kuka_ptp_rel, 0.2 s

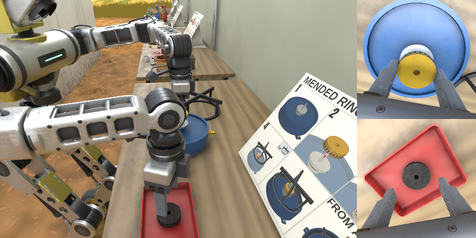R joints 91 40 -89 69 -90 91 -148, 551 -279 77, 0 0 -100, 6 100 0, 66. L joints 100 10 -97 69 -79 89 -104, 512 22 112, 0 0 -100, -30 95 0, 55. Torso joints 321. Base. Camera 644 -583 458, -19 84 -51, 98 22 -1

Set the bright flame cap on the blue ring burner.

L: PTP_REL {A1 -0.43, A2 0.04, A3 -0.22, A4 0.13, A5 -0.29, A6 -0.45, A7 0.06}
L: GRIP(45.0)
